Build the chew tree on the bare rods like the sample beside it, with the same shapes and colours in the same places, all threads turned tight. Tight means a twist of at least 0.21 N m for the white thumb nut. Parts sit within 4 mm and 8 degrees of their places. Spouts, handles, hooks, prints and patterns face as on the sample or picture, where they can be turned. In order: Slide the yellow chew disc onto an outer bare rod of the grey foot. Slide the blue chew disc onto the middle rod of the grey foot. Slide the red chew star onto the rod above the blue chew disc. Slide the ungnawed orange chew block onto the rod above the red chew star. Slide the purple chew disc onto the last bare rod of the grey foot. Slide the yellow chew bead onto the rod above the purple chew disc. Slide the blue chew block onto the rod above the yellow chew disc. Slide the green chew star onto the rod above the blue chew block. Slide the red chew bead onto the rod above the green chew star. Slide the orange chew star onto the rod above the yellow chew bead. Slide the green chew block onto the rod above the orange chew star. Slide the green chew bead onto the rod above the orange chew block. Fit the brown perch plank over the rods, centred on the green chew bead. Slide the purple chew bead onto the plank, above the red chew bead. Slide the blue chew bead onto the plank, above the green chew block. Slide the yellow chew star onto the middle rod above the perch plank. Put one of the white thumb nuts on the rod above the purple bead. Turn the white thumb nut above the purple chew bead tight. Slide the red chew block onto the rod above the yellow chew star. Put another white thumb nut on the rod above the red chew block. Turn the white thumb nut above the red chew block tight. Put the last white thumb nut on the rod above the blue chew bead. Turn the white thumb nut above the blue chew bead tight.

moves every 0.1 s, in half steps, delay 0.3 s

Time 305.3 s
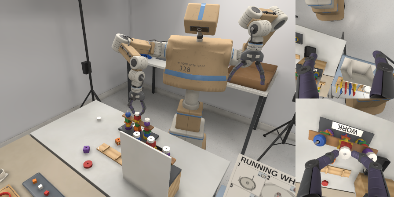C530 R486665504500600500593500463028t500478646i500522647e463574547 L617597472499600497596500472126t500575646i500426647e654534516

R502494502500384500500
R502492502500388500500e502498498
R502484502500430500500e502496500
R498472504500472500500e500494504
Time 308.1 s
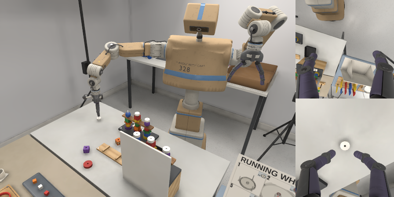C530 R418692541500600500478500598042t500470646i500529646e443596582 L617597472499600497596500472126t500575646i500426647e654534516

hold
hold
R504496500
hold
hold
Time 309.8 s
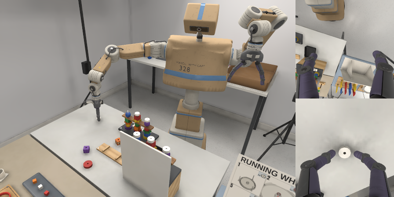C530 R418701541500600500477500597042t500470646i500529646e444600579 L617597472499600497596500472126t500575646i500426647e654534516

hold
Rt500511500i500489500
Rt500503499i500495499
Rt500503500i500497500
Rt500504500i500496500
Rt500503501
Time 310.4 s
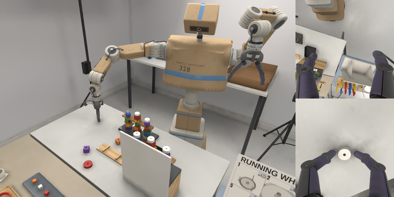C530 R418702541500600500477500597038t500473646i500527646e444600579 L617597472499600497596500472126t500575646i500426647e654534516

Rt500504500
Rt500502499i500496499
Rt500508497i500489496
Rt500513495i500481492
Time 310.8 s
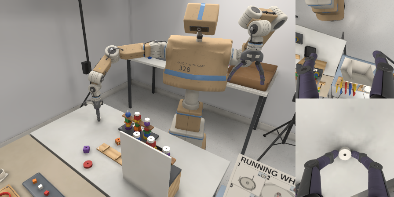C530 R418702541500600500477500597027t500478646i500522646e444600579 L617597472499600497596500472126t500575646i500426647e654534516

R504496500t500513495i500480492
R506480501t500513496
R506454499500498500500i500481493
R515428496500494500500
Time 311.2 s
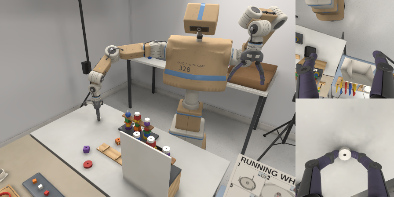C530 R418702541500600500477500597024t500480645i500520646e444600579 L617597472499600497596500472126t500575646i500426647e654534516

R527408491502490500500t500513495
R546404483502484500500
R561408474502476500500
R570422469500470500500
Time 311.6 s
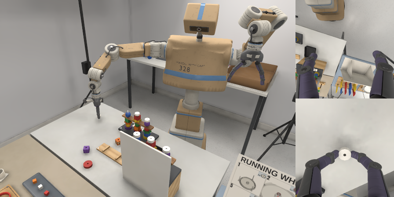C530 R419692540500600499475501597023t500480646i500519646e443595583 L617597472499600497596500472126t500575646i500426647e654534516

R572432468500464498500
R572442470502462498500e509462473
R568450471502462498500e512458467
R570452471502462498500e514456467
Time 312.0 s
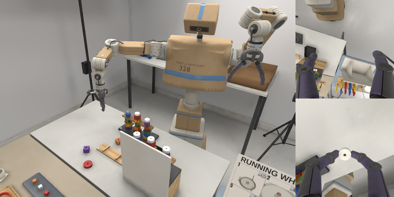C530 R431675534499600499458500591023t500480645i500520646e443589584 L617597472499600498596500472126t500575646i500426647e654534516

R572452470500462498500e516460464
R578452466500464500500e521456458
R585452461500464500500e528452449
R593464460500470498500e530458445
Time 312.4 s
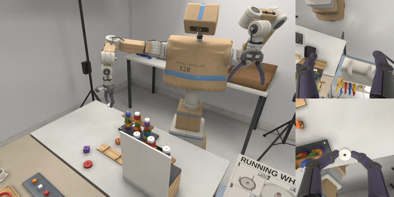C530 R443666529500600500438500578023t500480645i500519646e445582580 L617597472499600497596500472126t500575646i500426647e654534516

R595482458500476498500
R582504465500482498500
R557524476500488498500
R530528487
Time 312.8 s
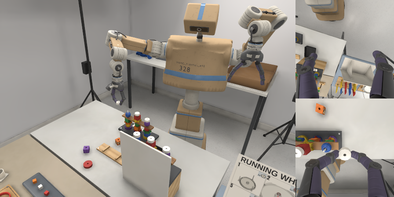C530 R462657519499600500419500559023t500480645i500519646e451572568 L617597472499600497596500472126t500575646i500426647e654534516

hold
R504502500498500500500
hold
R502496502
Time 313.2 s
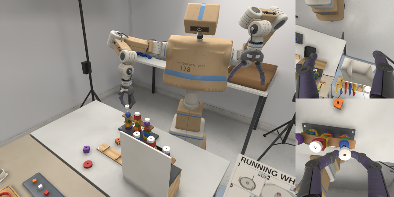C530 R472662515500600501415499553023t500480645i500519646e453573562 L617597472499600498596500472126t500575646i500426647e654534516

hold
hold
R500496504
hold
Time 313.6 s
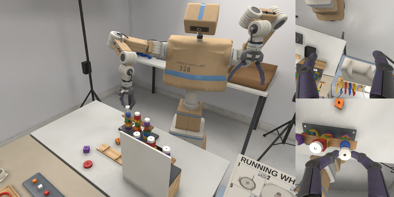C530 R472662514500600500415500553023t500480645i500519646e453574562 L617597472499600497596500472126t500575646i500426647e654534516

hold
hold
R502512500
R504524500
R504528502
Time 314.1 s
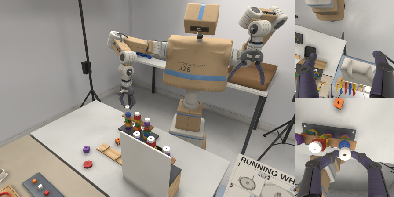C530 R471662515500600500415500553023t500480645i500519646e453574562 L617597472499600497596500472126t500575646i500426647e654534516

R502522502
R502512502
R502502502
hold
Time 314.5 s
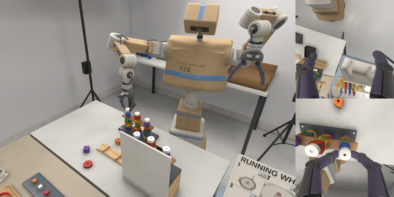C530 R472667515500600500415500553023t500480645i500519646e453576561 L617597472499600497596500472126t500575646i500426647e654534516

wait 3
R504496502
hold
hold
R504498502500546500500t500519492i500472488
R504498502500592500500t500523489i500467484
R504496502500616500500t500524489i500466483
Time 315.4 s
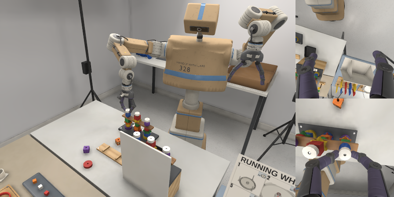C530 R472668515500600500415500553023t500480645i500520646e453577560 L617597472499600497596500472126t500575646i500426647e654534516

R504496502500618500500e500506496
R504496502500618500500t500523489
R504496502500620500500i500467484e503504494
R504496502500618500500e505496494
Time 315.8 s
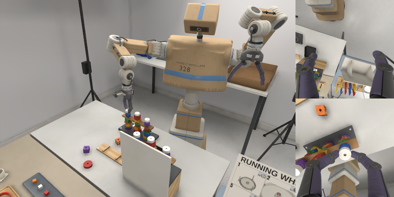C530 R472668515500600500460500592022t500481645i500519646e452579561 L617597472499600497596500472126t500575646i500426647e654534516

R502496502500618500500
R502496500500618500500
R502498502500620500500e500504496
R502496502500620500500e505492494
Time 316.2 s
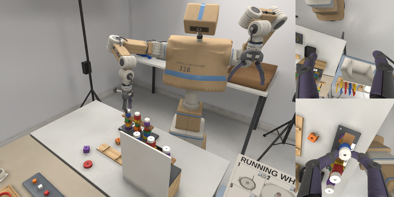C530 R471668515500600500542500591022t500481645i500519646e452579561 L617597472499600497596500472126t500575646i500426647e654534516

R504496502500618500500t500522490i500468484
R504496500500618500500
R502496502500618500500e500504498
R502498502500620500500e504492496
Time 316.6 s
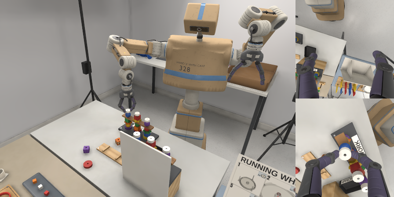C530 R471668515500600500598500520022t500481645i500519646e452579561 L617597472499600498596500472126t500575646i500426647e654534516

R502496502500620502500
R502496500500618502500
R502498502500618500500e500502498
R502498502498620500500e504492496
